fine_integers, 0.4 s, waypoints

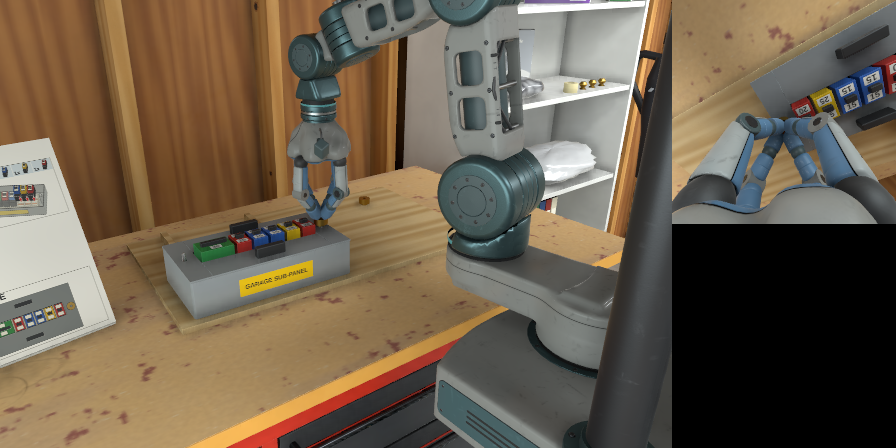R 531 93 111, 0 0 -100, 98 22 0, 4, tips 0 -12 157, 12 0 157, 0 11 157, -13 0 158. Base. Camera -246 622 476, 75 -54 -39, -59 -81 -1
53098,9294,11063,19613,24539,49,390,0,-1159,15712,1224,0,15705,0,1131,15709,-1284,0,15803,0,0,0

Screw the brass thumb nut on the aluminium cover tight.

53207,9307,10666,28773,12628,22,407,0,-1081,15765,1057,0,15681,0,1226,15766,-1153,0,15728,41,1,0
